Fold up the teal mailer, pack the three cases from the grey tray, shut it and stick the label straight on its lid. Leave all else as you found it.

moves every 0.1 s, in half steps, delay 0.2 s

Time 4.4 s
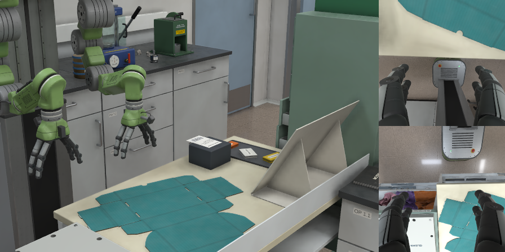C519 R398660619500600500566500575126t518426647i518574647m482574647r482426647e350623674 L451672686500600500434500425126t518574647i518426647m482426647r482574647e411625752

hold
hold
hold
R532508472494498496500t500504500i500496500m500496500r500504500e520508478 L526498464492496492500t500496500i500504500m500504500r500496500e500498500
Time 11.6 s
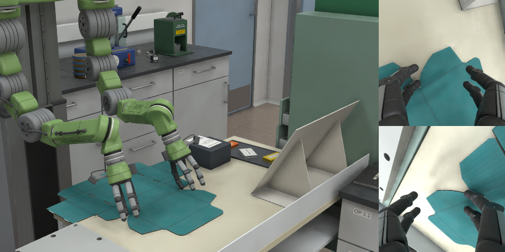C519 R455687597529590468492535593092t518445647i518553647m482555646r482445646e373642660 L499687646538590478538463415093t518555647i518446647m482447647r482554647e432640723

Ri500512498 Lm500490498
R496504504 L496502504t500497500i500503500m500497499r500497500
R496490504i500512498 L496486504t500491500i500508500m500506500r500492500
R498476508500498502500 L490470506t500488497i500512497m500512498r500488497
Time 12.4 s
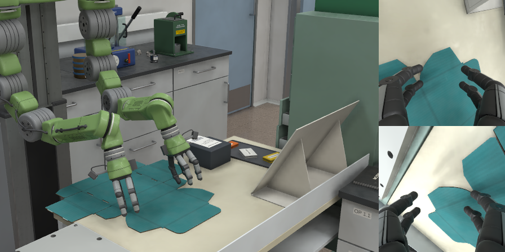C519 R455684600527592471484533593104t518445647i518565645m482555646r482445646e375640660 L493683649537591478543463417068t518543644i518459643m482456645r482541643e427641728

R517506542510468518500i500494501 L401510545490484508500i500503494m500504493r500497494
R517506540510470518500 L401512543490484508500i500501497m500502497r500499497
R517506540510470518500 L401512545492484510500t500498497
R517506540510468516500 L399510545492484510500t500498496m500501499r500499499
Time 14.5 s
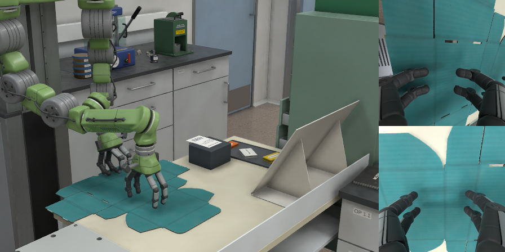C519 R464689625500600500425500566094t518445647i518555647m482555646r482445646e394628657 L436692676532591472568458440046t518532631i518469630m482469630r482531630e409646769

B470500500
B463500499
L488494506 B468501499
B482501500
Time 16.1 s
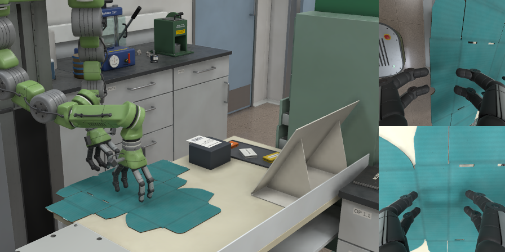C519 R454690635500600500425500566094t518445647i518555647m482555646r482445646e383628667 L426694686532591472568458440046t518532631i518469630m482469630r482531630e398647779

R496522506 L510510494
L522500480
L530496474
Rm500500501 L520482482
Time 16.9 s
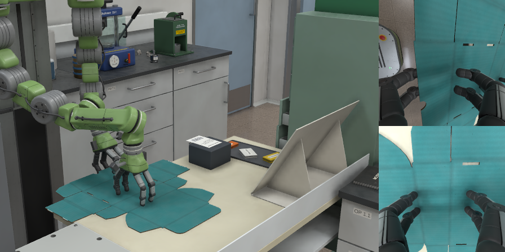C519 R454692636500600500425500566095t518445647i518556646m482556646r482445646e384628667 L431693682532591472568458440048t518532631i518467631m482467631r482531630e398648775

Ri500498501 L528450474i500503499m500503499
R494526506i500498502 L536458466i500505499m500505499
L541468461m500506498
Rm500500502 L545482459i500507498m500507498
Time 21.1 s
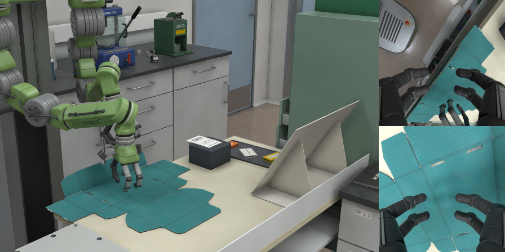C519 R446688643500600500457501590050t518465635i518531630m482531631r482469630e375633673 L440672698520597484597479492046t518532631i518469631m482469631r482531630e395642772

R474502522502536500500t500503501i500495499m500495499r500505499 L512502532500468512500
R474502522500538502500t500500501i500500501m500500501r500501500 L516506528502466510500
R474502522500538502500t500501499i500501500m500501500r500499500 L518508526504466510500
R474504522500538500500r500498500 L518508524504466510500
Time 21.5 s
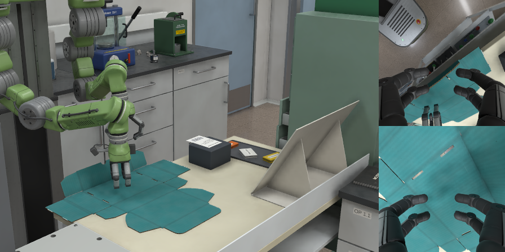C519 R440688648500600500484500599045t518468633i518529630m482529630r482471630e369637676 L442673706514598488598488517046t518532631i518469631m482469631r482531630e394642772

R474504522500536500500 L518508524504466508500
R474502522500536500500 L516506526504466508500
R474502522500538500500 L516506526504466510500
R474506520502536500500 L518508526504466510500
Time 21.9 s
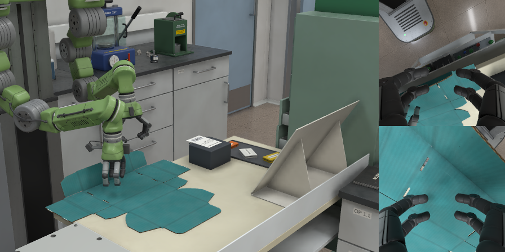C519 R435689652501600500512500599046t518469631i518531630m482531630r482469630e363640679 L447674711509599493591495541046t518532631i518469631m482469631r482531630e394641769

R484526512502522500500 L518508524506466506500e504490492
R494544504 L518506524508466502500e504482494
R500542502 L516508524512466500500
R498532500 L516514522514468500500
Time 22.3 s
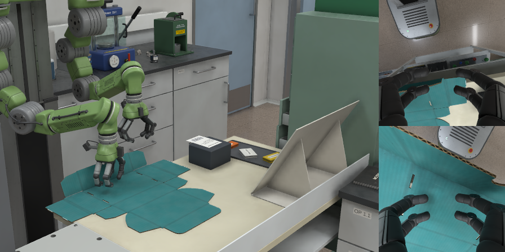C519 R432694655500600500529500596046t518469631i518531630m482531630r482469630e360643680 L451676717505600499577497563046t518532631i518469631m482469631r482531630e395639767

R498518500 L508538516504480502500e498506500
Ri500500501m500500501 L500562508492492506500
L498548502
Ri500500502r500499502
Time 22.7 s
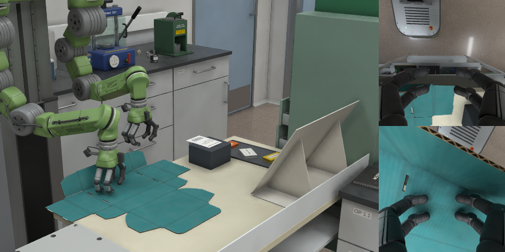C519 R432697655501600500529500596046t518469630i518531629m482531630r482469629e360644680 L452684721502600503567497575046t518532631i518469631m482469631r482531630e395640767

Rt500499502m500500502 L500502498
hold
Ri500500502 L500504498500500502500
Ri500500503 L506526496496500504500
Rr500499503 L516544490494502504500
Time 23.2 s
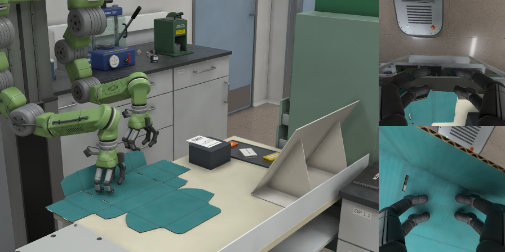C519 R432697655501600500529500596046t518469630i518531630m482531630r482469630e360644680 L452686720501600501567498575046t518532631i518469631m482469631r482531630e395642767

L530528476492502506500
Rm500501502 L541504461492500506500
Ri500501502r500499502 L547492455492498506500
L545492453490500508500m500501500
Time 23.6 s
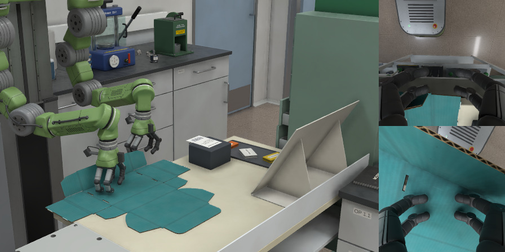C519 R432697655501600500529500596046t518469631i518531630m482531631r482469631e360644680 L457692717497600497567504574046t518532631i518469631m482468631r482531630e400644763

L537494439488500510500
L523498422488500510500m500501500
Ri500502502 L495492420492500506500
Rm500502501 L469486430
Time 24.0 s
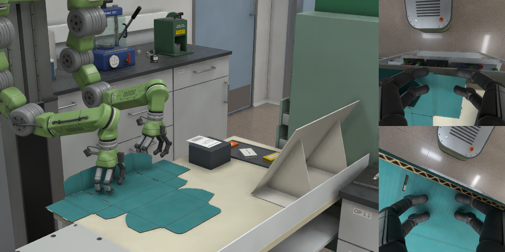C519 R432697655501600500529500596046t518469631i518531630m482530631r482469631e360644680 L465691705490599489566515573046t518532631i518469631m482469631r482531630e412644754

L451488445
L445492457
L446502473i500498500
Rr500498502 L452510487
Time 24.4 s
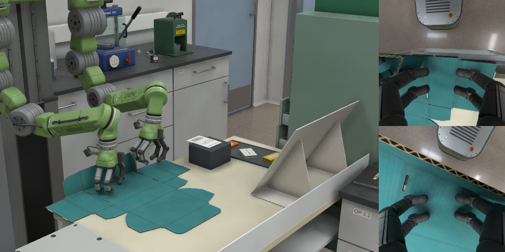C519 R432697655501600500529500596046t518469631i518531630m482531631r482469631e360644680 L458689691489599487566517573045t518532631i518470631m482469631r482531630e411644751

Rm500502501 L464514496
L476510502
Ri500502502 L488502502
L498492500i500498500
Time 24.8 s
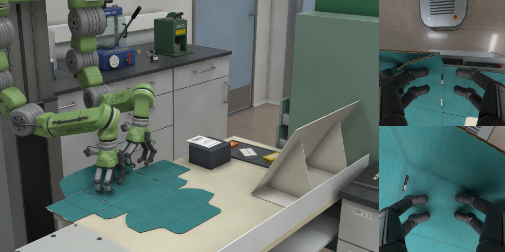C519 R432697655501600500529500596046t518469631i518531630m482531631r482469630e360644680 L449690688489599487566517573046t518532631i518469630m482469631r482531630e408646754

L516462496
L530432494
Ri500503503r500497502 L536412500i500500501
L540416503500500502500i500501500
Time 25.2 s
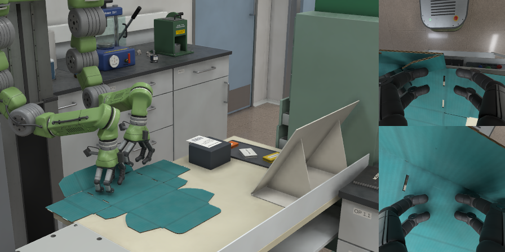C519 R432697655501600500529500596046t518469631i518531630m482531631r482469630e360644680 L450685688489598487566517573048t518532631i518468630m482469631r482531630e410643752

L562452493496500504500e544458471
L584494479494500508500e560476463
L596516471492500508500e569488459
R496516500498500500500 L596522467490500506500
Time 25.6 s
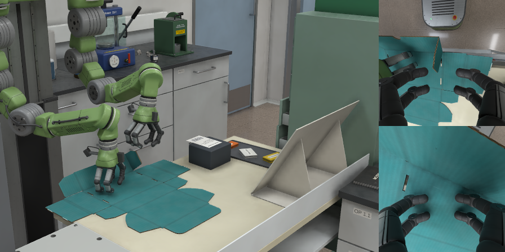C519 R432697655501600500529500596046t518469631i518531630m482531631r482469630e360644680 L462672687487598485566520573047t518532631i518468631m482469631r482531630e419635745

R496516500490500492500t500498501 L583530459488498504500
R496514500482498482500 L571540449486498500500
R494514500478498478500m500503501 L561550443484500496500
R494514500480500478500r500497501 L553550441482500496500
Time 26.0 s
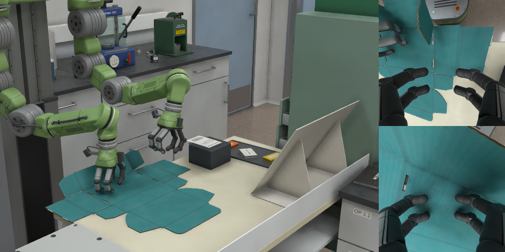C519 R432696655506600496529503596046t518469631i518531630m482531631r482469631e355646682 L481677679481596478564529571047t518532631i518469631m482469631r482531630e434634738

R496514500488500486500i500504504 L531534462488498496500
Rm500502501
Rr500498501 L500502496
R498516496498500500500 L500500498
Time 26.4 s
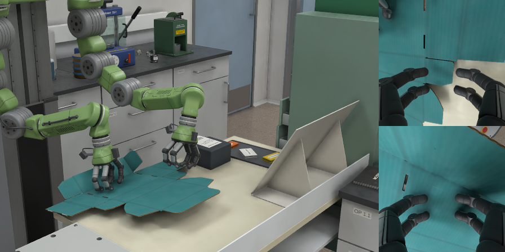C519 R432696655518597485530509595046t518468630i518530630m482532631r482468631e348649685 L490685670482594470565534568047t518532631i518469631m482469631r482531630e439635734

hold
Rt500500502i500505505m500501501
Rr500499501
Ri500506505
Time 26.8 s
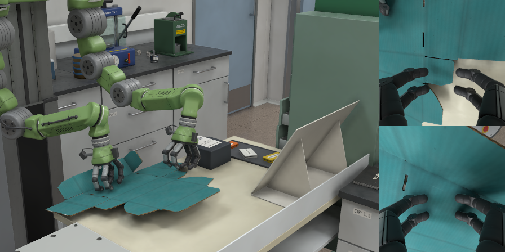C519 R432696655518597485530509595046t518468630i518530630m482532631r482468631e348649685 L490685670483594469565534568047t518532631i518469631m482469631r482531630e439635735

hold
Rr500499500 L500502498
Rm500500501
hold
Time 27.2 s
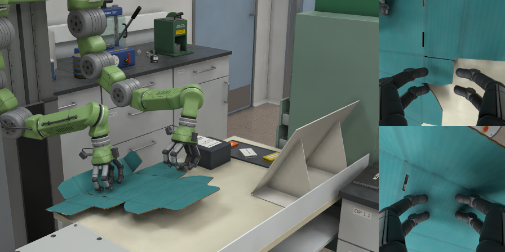C519 R432696655518597485529509595046t518469631i518531630m482532631r482468631e348649685 L490685670483594469565534568047t518532631i518469631m482469631r482531630e439635735

Ri500506504m500499500
hold
L500512500502500500500
L498534500506502500500
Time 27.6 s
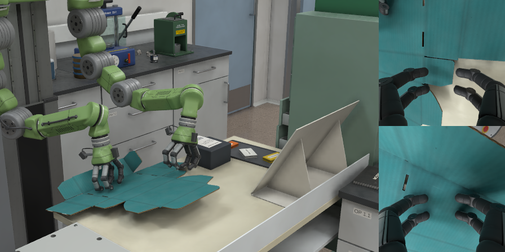C519 R432696655518597485529509595046t518469631i518531630m482532631r482468631e348649685 L490685670483594469565534568047t518532631i518469631m482469631r482531630e439635734

Rm500499500 L496538498506502500500
Ri500507504 L494522494
Rt500500501m500498500 L488506488
R498516498 L482498480m500499500
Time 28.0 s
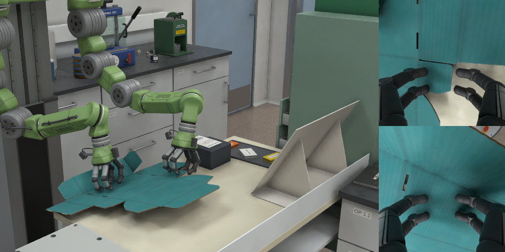C519 R432696655518597485529509595046t518469631i518531630m482532631r482468631e348649685 L489691670483595472565532569047t518532631i518469631m482470631r482531630e439636734

R498518498500500502500r500500501 L480490480
R498518498506500508500t499500502i500507505r500500501 L482484484498500504500t500497499
R498518498510500512500r500501501 L484478486498498506500
R498518498512500516500 L484474482502498506500t500497499
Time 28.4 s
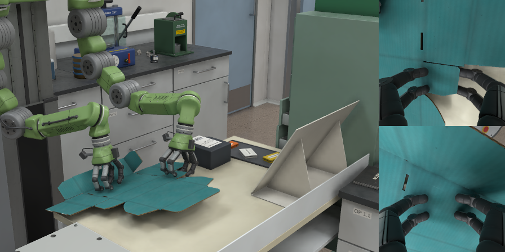C519 R432696655517597486529509595046t518469631i518531630m482531630r482468630e350648685 L486690667483594472565532568048t518533631i518469631m482469630r482532631e437636733

R498518500514500518500m500501500 L478476472504500506500
R498520500516500518500 L474480464506500506500
R498518500514500514500 L467486458504500506500
Rt500499501 L459488455
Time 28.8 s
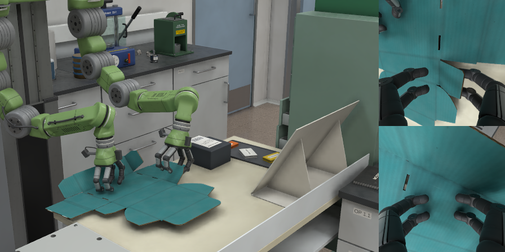C519 R432696655505600495529503596045t518470631i518531631m482530630r482469631e358645681 L482685662479594473563534569046t518531630i518469631m482469630r482531631e438633729

L455496453
Rt501498501r500500501 L457510455
L463524460502500498500t500499500
Ri500506504 L470534466504500496500
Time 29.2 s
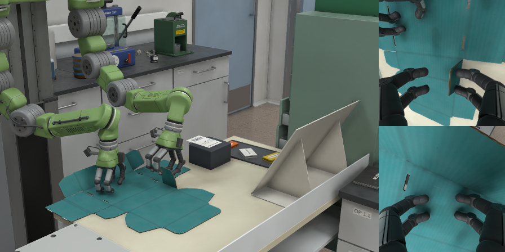C519 R432696655501600500529500596045t518470631i518532631m482531630r482469630e360644680 L473683652477594474563534570046t518531630i518469631m482469630r482531631e435632724

L478536474506500496500
L486532484506500496500t500501500
Rt500498502 L492522492506500496500
L496514498
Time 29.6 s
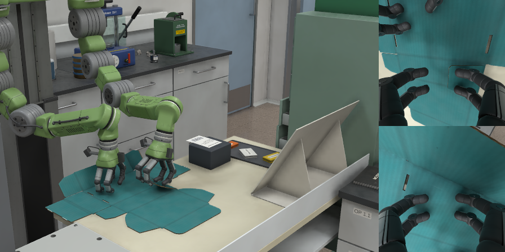C519 R432697655501600500529499596046t519470631i518531631m482531630r482469630e360644680 L468690645480595478564530571045t518530630i518469631m482469630r482531630e433632720

hold
Rr500500501
L504490506500500500500
L514470516500500498500r500500501
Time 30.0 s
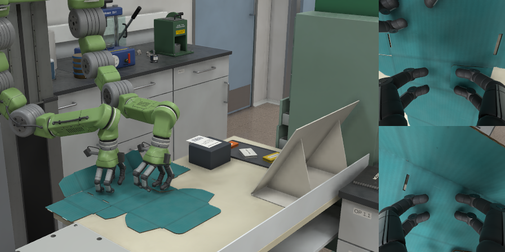C519 R432696655501600500529499596046t519470631i518531631m482531630r482469630e360644680 L467693645481596480564527572046t518531630i518469631m482469630r482531630e433632719

Rt500497501i500506503 L526458528506500492500
L535462538516500484500
L537462540522500480500
L532452536524500480500
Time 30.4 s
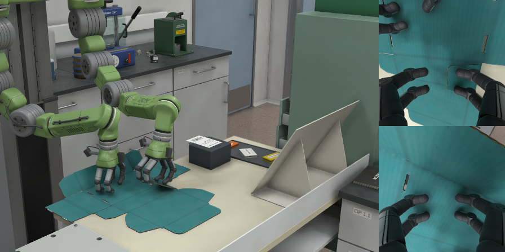C519 R432697655501600500529499596046t519470631i518531631m482531630r482469630e360644680 L471687649485597483565522572046t518531630i518469631m482469630r482531631e433631720

R494516502500500502500 L524456526518500486500
L512476512
L502494502504500498500
L500498500
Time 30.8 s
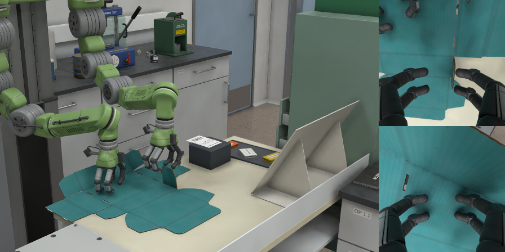C519 R432697655501600500529500596046t519469631i518531630m482531630r482469630e360644680 L477678656497600496567505574046t518531630i518469631m482469630r482531631e433627719

hold
Rt500498502
Rm500500501r500500502
R496490502i500506504 L492482506502500498500t500504504i500495505m500495505r500505505
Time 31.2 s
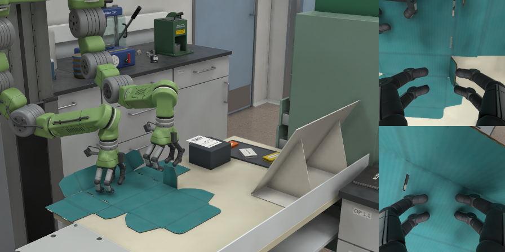C519 R432697655501600500529500596046t519469631i518531630m482531630r482469630e360644680 L477678656498600497567504574046t518531630i518469631m482469630r482531631e433627719

R496446502 L482452518504502496500t500507510i500494511m500494511r500507511
R496410500500508500500t500500499i500502501 L462444525504508496500t500514515i500487515m500487515r500513514
R490406500500522500500t500501499i500496498r500500499 L438464523502516498500t500515512i500483511m500483511r500517511
R480420498500532500500t500501499i500495497 L424486517502524500500t500517506i500481506m500480506r500519506
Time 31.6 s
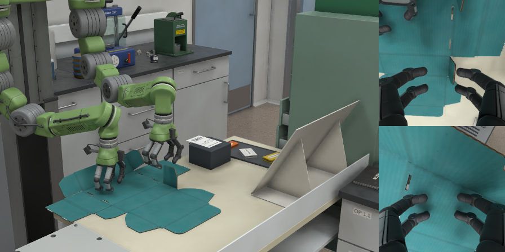C519 R432689655500600500530500595053t519467632i518537634m482531631r482469632e361641680 L475672658500600499568501574057t518536637i518463638m482463638r482537638e430626721

R468434492500536500500t500501499m500500499 L420496513502530500500t500515502i500484502m500484502r500516502
R446452485500534500500 L424504513502530500500t500511500
R418470477500530502500i500499499 L432514517502530500500t500507500
R398486473500526502500 L440526521500530502500
